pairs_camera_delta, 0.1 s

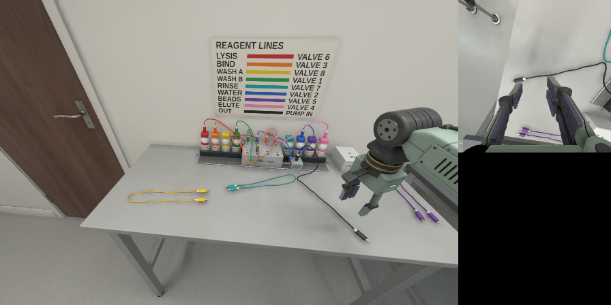R 360 140 482, 10 77 64, -23 -60 76, 45. Base. Head 6 36. Camera 1364, 0 -81 -58

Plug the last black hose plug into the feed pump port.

position x=+5 y=+14 z=+1 rotation rx=-1.5 ry=+14.3 rz=+12.7 | base forward=+0 left=+0 turn_left=+0.0 | head pan=+0.0 tilt=+0.1
